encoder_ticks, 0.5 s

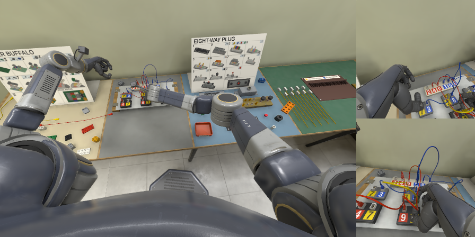R joints -21 66 -88 41 33 -41 100, 575 246 64, 3 48 -88, 100 -6 0, 0, tips 17 35 106, 22 54 109, 7 45 62, -10 43 56, -22 42 51. L joints 69 69 -73 67 87 -52 12, 608 413 204, 17 -48 -86, -96 -26 -4, 19, tips 17 -23 106, 17 -70 107, 6 -44 74, -10 -40 66, -22 -39 60. Torso joints 583. Base. Camera 100 9 665, 49 4 -87, 9 -100 0
1807,2800,1051,2512,2428,1586,3181,0,17,35,106,22,54,109,7,45,62,-10,43,56,-22,42,51,2838,2835,1214,2815,3039,1451,2181,19,17,-23,106,17,-70,107,6,-44,74,-10,-40,66,-22,-39,60,583,0,0,2048

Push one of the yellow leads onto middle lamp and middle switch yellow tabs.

1782,2808,1042,2484,2429,1565,3146,0,19,43,102,21,46,102,7,45,62,-10,42,56,-21,42,51,2838,2835,1214,2815,3039,1451,2182,18,16,-24,106,17,-69,107,5,-44,74,-10,-40,66,-21,-39,60,583,0,0,2048
